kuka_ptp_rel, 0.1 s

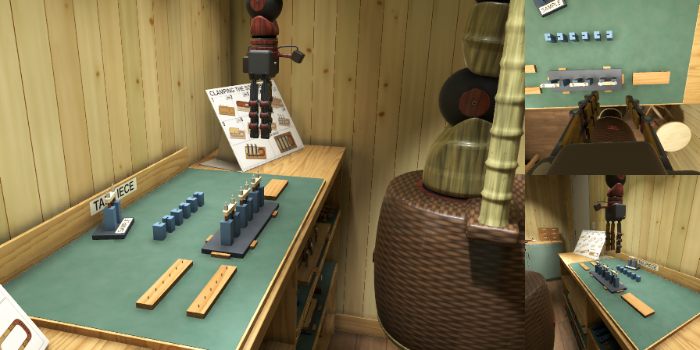R joints -5 -7 30 106 0 52 -5, 479 40 231, 1 0 -100, 17 -99 0, 55. Torso joints 267. Camera 16 1031 444, 41 -87 -29, -90 -43 0

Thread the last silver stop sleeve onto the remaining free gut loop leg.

PTP_REL {A1 -0.04, A2 -0.12, A3 -0.08, A4 0.03, A5 0.00, A6 0.17, A7 0.04}
GRIP(70.4)
